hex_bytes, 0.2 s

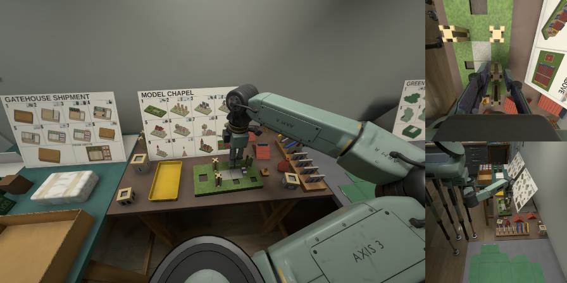R 81 424 363, 0 100 0, -15 0 99, 31. Base. Head -5 43. Camera 1346, 0 68 73, 100 0 0

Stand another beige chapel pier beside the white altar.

8037FD6B1800800800BCF800800800800800
